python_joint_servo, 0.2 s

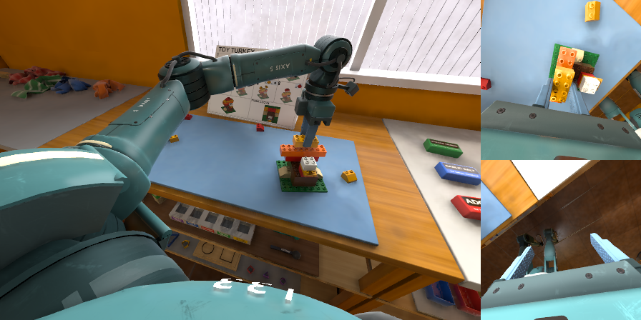R joints -9 130 33 103 -47 98 -149, 359 -319 300, 0 0 -100, 0 -100 0, 110. L joints 97 30 -86 77 -86 99 -6, 540 165 126, 0 0 -100, -80 -59 0, 30. Torso joints 259. Base. Head 38 41. Camera 96 52 415, 59 46 -66, 61 -79 0
right.servo_j([-0.157, 2.263, 0.578, 1.802, -0.817, 1.703, -2.594])
right.gripper.move(0.110)
left.servo_j([1.685, 0.532, -1.495, 1.349, -1.503, 1.727, -0.108])
left.gripper.move(0.030)
torso.move(0.259)
base.move(0.000, 0.000, 0.000)
head.move(0.660, 0.719)

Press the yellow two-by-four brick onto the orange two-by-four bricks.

left.servo_j([1.680, 0.534, -1.497, 1.349, -1.504, 1.724, -0.111])
left.gripper.move(0.000)
head.move(0.659, 0.719)
